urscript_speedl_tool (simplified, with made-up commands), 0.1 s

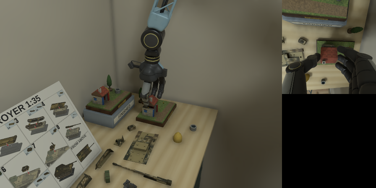R 33 503 925, -3 99 13, 42 -11 90, 51, tips 0 -38 176, 30 33 178, 0 36 179, -30 34 178. Camera 610, -1 47 88, 100 1 0

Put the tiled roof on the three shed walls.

speedl(in_tool([0.002, -0.003, 0.023, 0.00, 0.00, 0.00]), a=5)
rq_move(195)
set_thumb([0.000, 0.000, 0.000])
set_index([0.000, 0.000, 0.000])
set_middle([0.000, 0.000, 0.000])
set_ring([0.000, 0.000, 0.000])
